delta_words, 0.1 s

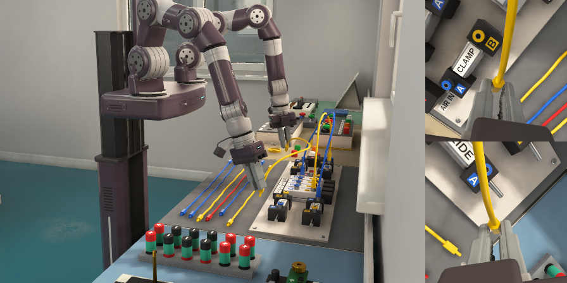R 133 431 1262, 33 94 -13, 62 -32 -71, 12. L 286 432 1754, 16 98 -6, -98 16 -13, 12. Base. Camera 559, 0 23 97, 100 0 0

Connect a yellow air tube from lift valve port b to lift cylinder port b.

R right 13 up 7 near 3 tipaway 7 cw 3 tipright 6 close 12 L right 3 up 6 near 26 tipnear 9 ccw 3 tipright 1 close 12 B500500500
